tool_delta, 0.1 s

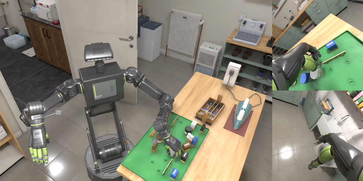R -435 907 620, 0 100 0, 20 0 -98, 96, tips 15 -12 123, 21 106 124, 4 106 125, -13 107 122, -28 104 102. L 223 1153 766, 0 100 1, -84 0 54, 15, tips 15 -32 124, 24 -61 125, 6 -61 125, -10 -40 66, -21 -39 60. Base. Camera 1256, 0 64 77, 100 0 0

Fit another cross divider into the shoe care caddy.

R500500500t500500500 L516501526499500505501t500499500i499500500m500500500r500500500l501500499 B500500500
